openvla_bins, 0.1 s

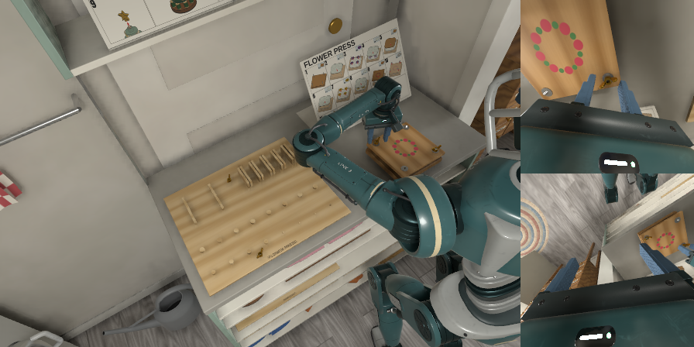R 718 -202 880, 12 60 79, -98 20 0, 110. L 396 -118 1174, 13 60 79, -99 11 8, 41. Base. Camera 980, -12 -60 -79

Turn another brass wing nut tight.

128 128 128 128 128 128 255 128 128 128 122 101 92 96 128 128 128
